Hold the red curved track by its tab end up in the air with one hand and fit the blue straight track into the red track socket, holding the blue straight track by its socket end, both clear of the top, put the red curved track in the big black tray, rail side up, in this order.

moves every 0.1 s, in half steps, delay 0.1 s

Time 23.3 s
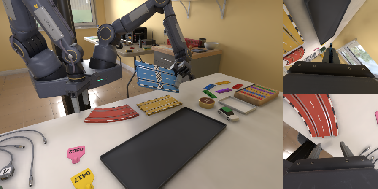C526 R433593407499600500483500402065e402462401 L534573415470536412555431453008e524487503

R498528500
R498514500
hold
hold
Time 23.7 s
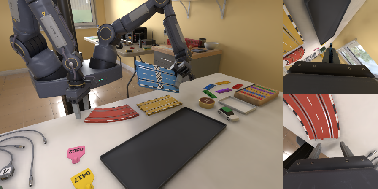C526 R433599407500600500483500402065e409465402 L534573415470536412555431453008e525487503

hold
R498510498500502500500
R496522499
R498524500
R502518500
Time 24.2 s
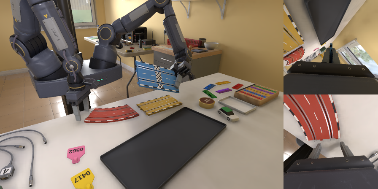C526 R433602407500600500482500402065e413468402 L534573415470536412555431453008e524487503

R506510499
R508504500
R505500505
R502500510
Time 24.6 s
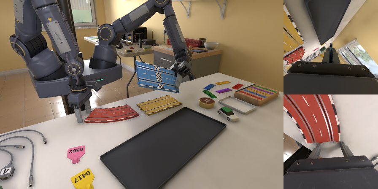C526 R434604407500600500482500402065e415469402 L534573415470536412555431453008e524487503

R503500505
R504500501
R506500499
R506500499
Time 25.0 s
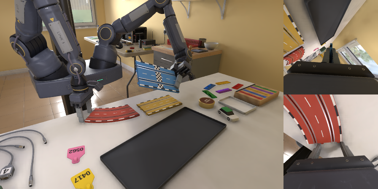C526 R436604408500600500482500402065e416469403 L534573415470536412555431453008e524487503

R504500499
R500502498
hold
hold
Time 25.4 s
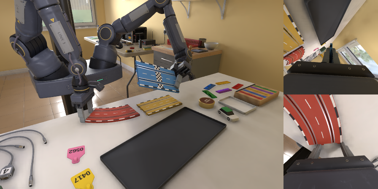C526 R437604408500600500482500402064e416470402 L534572415470536412555431453008e524487503

R498502500500500500489
hold
hold
hold
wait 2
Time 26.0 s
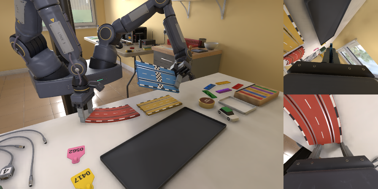C526 R437604408500600500482500402062e416470402 L534573415470536412555431453008e525487503

hold
hold
R496496499500500502500
R498488498501500504500
R500474500502500508500
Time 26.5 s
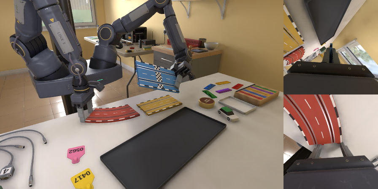C526 R437603407498600500482500402062e415470401 L534573415470536412555431453008e524487503

R500462500500500512500
R504448499502500518500
R506436499505500524500
R514422497506502529500
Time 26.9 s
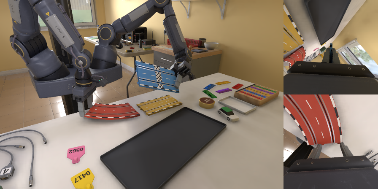C526 R438593407486599502482499402062e408467399 L534573415470536412555431453008e524487503

R522412498507500533500
R532406496505500536500
R534410495505500534500
R532410496506500527500
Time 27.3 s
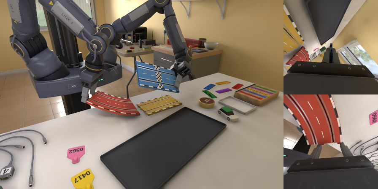C526 R443576406465594506482500402062e407466400 L534573415470536412555431453008e524487503

R524406495504502522500
R511404492505504513500
R497404486506508509500
R479412476509516502500
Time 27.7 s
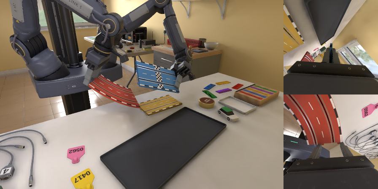C526 R447554404453587512479502402062e407463403 L534573415470536412555431453008e524487503

R465420466512524500500
R455428460516528497500
R453430461515528495500
R456438464513526493500
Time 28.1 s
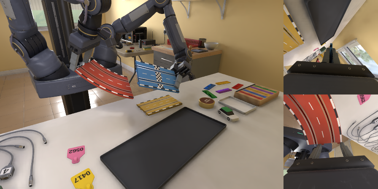C526 R440540398457586527464511407062e397460402 L534573415470536412555431453008e524487503

R466450472511520496500
R475464479508514498500
R483480487506508499500
R491490496
